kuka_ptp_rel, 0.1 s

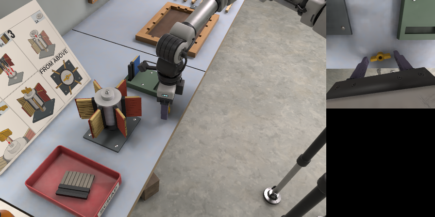R joints 26 94 -104 112 -92 76 66, 641 218 23, 0 0 -100, 34 -94 0, 72. Torso joints 622. Camera 373 729 654, 32 -59 -74, -85 -52 4

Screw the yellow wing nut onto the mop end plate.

PTP_REL {A1 -0.02, A2 -0.07, A3 -0.11, A4 -0.01, A5 -0.11, A6 -0.08, A7 0.04}
